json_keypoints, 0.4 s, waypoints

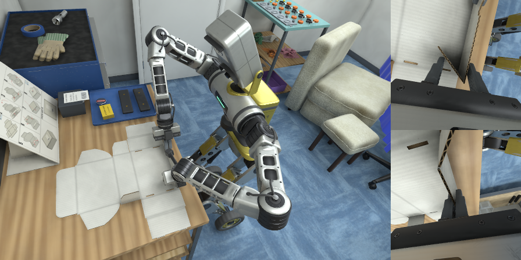R 340 33 55, 0 43 -90, -100 0 0, 3. L 357 170 58, 0 -42 -91, -100 -1 0, 47. Base. Camera 535 647 902, -31 -61 -73, -93 35 10
{"right": {"points": [340.4, -18.8, 163.7, 351.4, 32.6, 55.2, 328.9, 32.5, 55.2]}, "left": {"points": [356.2, 220.6, 166.9, 323.3, 169.9, 58.0, 389.9, 170.6, 57.9]}, "base": [0.0, 0.0, 0.000]}

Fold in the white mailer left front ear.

{"right": {"points": [340.8, -19.0, 160.7, 349.8, 32.6, 52.3, 329.8, 32.4, 52.4]}, "left": {"points": [344.2, 194.2, 166.8, 322.2, 143.6, 57.9, 366.7, 144.0, 57.8]}, "base": [0.1, 0.1, 0.000]}
